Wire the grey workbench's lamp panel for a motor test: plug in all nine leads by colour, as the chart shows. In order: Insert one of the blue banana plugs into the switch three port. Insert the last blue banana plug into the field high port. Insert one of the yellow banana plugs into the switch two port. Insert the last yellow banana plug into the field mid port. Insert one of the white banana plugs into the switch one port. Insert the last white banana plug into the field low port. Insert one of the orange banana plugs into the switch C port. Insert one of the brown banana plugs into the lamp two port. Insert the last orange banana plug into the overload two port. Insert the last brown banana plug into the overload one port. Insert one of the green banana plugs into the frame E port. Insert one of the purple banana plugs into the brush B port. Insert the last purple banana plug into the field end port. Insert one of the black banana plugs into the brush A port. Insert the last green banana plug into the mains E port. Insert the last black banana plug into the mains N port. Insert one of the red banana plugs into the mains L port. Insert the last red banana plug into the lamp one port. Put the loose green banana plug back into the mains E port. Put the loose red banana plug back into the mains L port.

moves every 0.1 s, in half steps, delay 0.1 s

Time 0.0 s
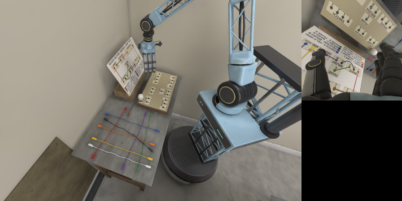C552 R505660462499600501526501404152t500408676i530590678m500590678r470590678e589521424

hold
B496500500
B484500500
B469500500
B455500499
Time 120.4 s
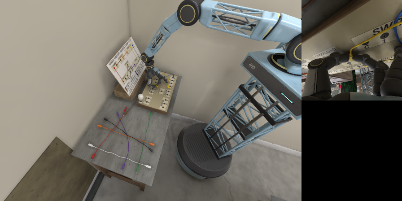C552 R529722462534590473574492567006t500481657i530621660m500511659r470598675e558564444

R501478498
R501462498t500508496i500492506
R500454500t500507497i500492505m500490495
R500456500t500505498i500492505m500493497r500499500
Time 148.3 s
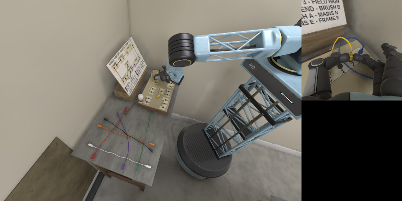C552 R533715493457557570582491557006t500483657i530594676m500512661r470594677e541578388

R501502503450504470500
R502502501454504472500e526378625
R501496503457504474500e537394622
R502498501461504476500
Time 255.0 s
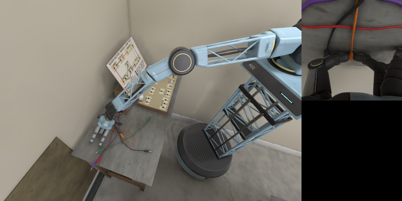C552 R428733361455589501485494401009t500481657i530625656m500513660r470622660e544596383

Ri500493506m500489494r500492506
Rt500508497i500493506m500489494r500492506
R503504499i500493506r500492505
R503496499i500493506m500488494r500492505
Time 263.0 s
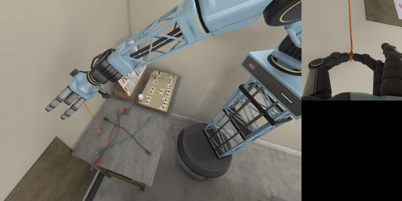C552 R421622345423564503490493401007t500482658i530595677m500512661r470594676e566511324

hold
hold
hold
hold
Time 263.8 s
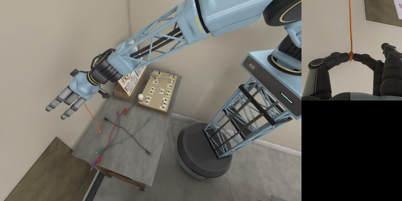C552 R421622345423564503490493401007t500482658i530595677m500512661r470594676e566511324

hold
hold
hold
hold
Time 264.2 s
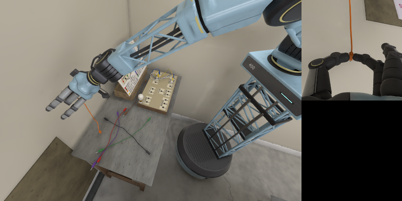C552 R421622345423564503490493401007t500482658i530595677m500512661r470594676e566511324

hold
hold
hold
hold
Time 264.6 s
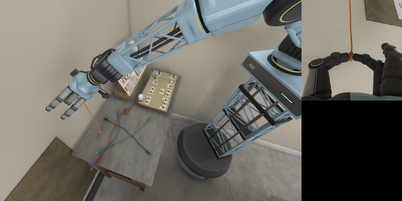C552 R421622345423564503490493401007t500482658i530595677m500512661r470594676e566511324

hold
hold
hold
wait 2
R502498501
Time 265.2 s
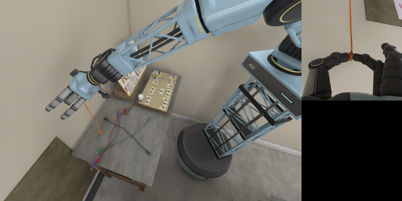C552 R421622345423564503490493401007t500482658i530595677m500512661r470594676e566511324

R509498505496502498500
R521498508492508498500
R537498519484516496500
R557498524475524496500m500493497
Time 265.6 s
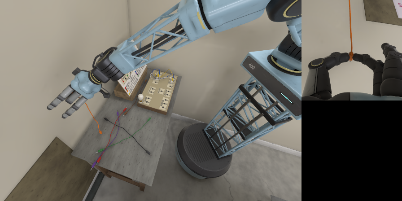C552 R425622347424565504485488402007t500482658i530595677m500512661r470594676e567507325

R577494534467532494500t500505497m500491495
R594496541462538494500t500506497m500490495
R602494547460542495500t500507496m500489494
R606496547457544496500t500508496m500488493
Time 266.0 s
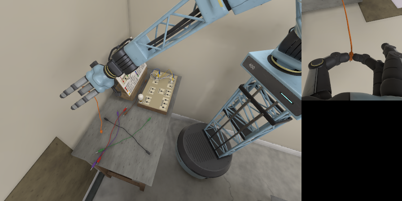C552 R442621355428569505460465415006t500482657i530595677m500512660r470594676e574496328

R604496546457544496500m500486492
R606496547459546497500e538440526
R608496548461546498500e538444522
R610498544461548498500m500487493
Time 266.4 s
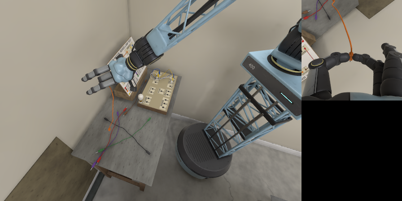C552 R463620365431572507437445445006t500482657i530595677m500511660r470594676e582484332

R610496549460550500500
R611496551461550503500
R612496552461552503500
R616496550462552503500
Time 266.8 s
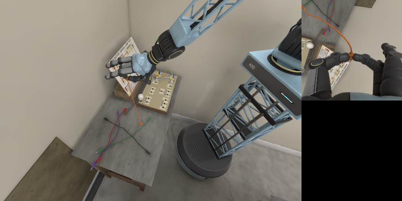C552 R485619376433574510426434487006t500482657i530595677m500511660r470594676e589473338

R617498552464554504500
R618500555464556504500e537462528
R614502558466556505500
R611506560470556507500
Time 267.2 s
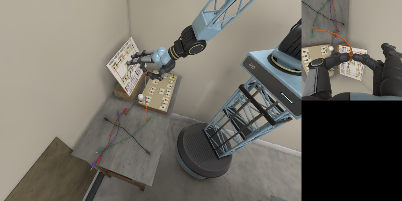C552 R509619388436575517432434533006t500482657i530595677m500511660r470594676e597465344

R602510569472558511500
R592514580477558511500
R577518591480558512500
R567522599484558514500
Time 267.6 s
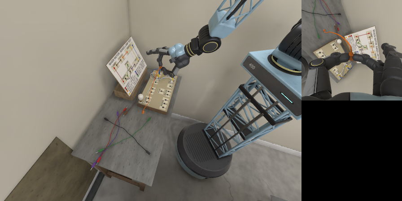C552 R527621405439574529458439567006t500482657i530595677m500511660r470594676e597463351

R559530604488558514500e451534513
R555538604491558513500
R553552594494554512500
R550564588496550512500
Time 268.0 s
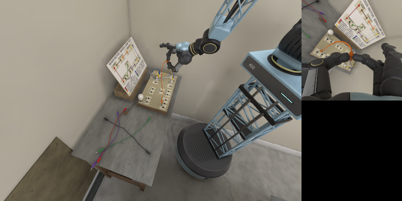C552 R539629426447572545494444582006t500482657i530595677m500511660r470594676e585471355

R541578579498546513500
R529586571497542514500
R513594563497536514500
R499596560498534517500e412618532
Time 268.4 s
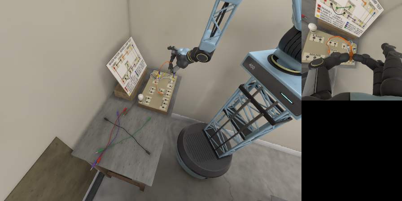C552 R545646442456568558524447581006t500482657i530595677m500511660r470594676e565491361

R486598558498532521500e419622535
R478600556498530526500e428624544
R470602559498528530500e437624558
R465604561497526532500e446626562
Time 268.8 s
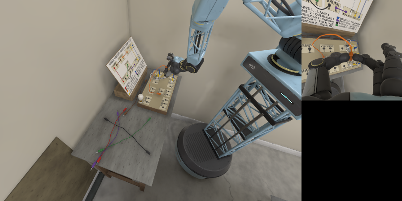C552 R540666454458562566550455574006t500482657i530595677m500511660r470594676e550516370

R462604562497526537500e455628567
R463606560498524539500e463632569
R467604557499520538500e474632570
R468600555500518536500e483628561
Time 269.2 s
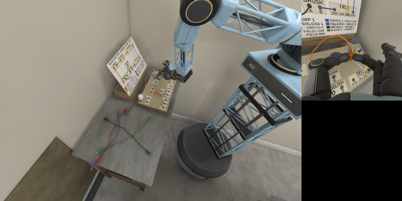C552 R533687466455553572572473564006t500482657i530595677m500511660r470594676e542542383

R471590544502514532500
R477580533503510526500
R485564521503506517500
R491546513502502510500
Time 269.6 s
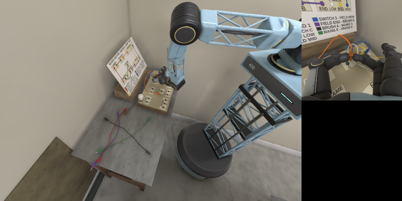C552 R528704474453544577581487557006t500482657i530595677m500511660r470594676e541564391

R494528504
R498518499t500507497
R498508499t500505498i500499500m500491496r500499500
Rt500504498m500493496
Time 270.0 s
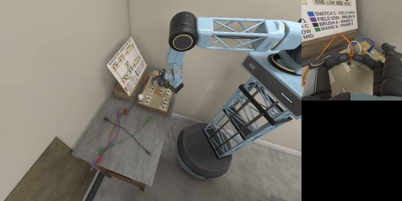C552 R527708475452543577581488557006t500482658i530594677m500511660r470594677e541569393

Rt500504498r500501500
Rr500501500
Ri500501500m500492496
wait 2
R501508498497500501500
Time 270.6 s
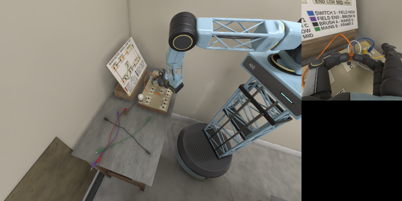C552 R527708475452543577581488557006t500482658i530595677m500512661r470595676e541569393

R502516496
R501522498
R498520499499500502500
R497516501
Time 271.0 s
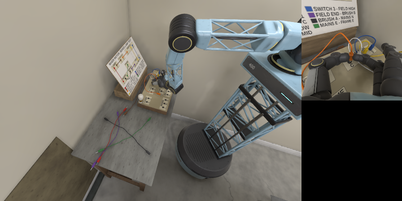C552 R527712474452543576581489557006t500482658i530595677m500512661r470595676e541572394

R499512502
R501510503
R500510500
hold
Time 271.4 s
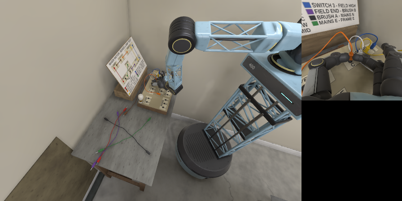C552 R527714475452543576581489557006t500482658i530595677m500512661r470595676e541574394

hold
Rt500505498m500491496
Rt500506497m500490494
Rt500507497m500488494
Rt500508496m500487493
Rm500486492
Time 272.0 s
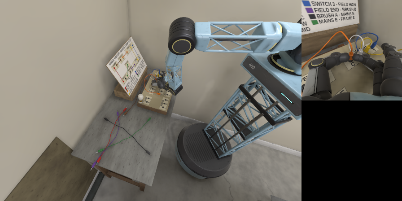C552 R527715474452543576581489557006t500482658i530595677m500512661r470595676e541574394

Rt500509496m500485492
R500500500498500499500
R500500500489502495500
R502500501480502490500e501450521
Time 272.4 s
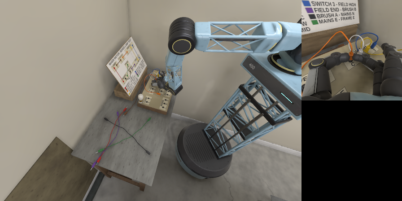C552 R527715474452545576581489557005t500483658i530595677m500511661r470595676e541572395

R501500503469504482500t500508496m500486492
R502500501459504475500t500509495m500485491
R502500501452506471500
R502500501452506471500
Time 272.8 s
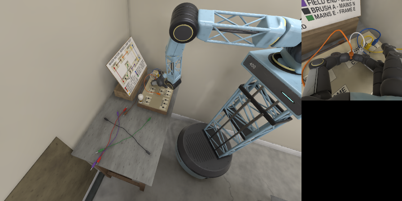C552 R527715474462566565581490557005t500483658i530595677m500511661r470595676e543555406

R502500501451506473500
R503500499449504472500
R501500503450504470500
R501500503452504471500
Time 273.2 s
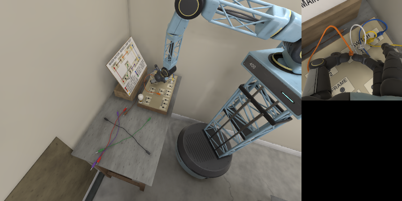C552 R528716474481589541582492557005t500483658i530595677m500511660r470594676e549541421

R499500502452504471500
R502504501453504474500
R501508503462502478500
R502512501474502485500
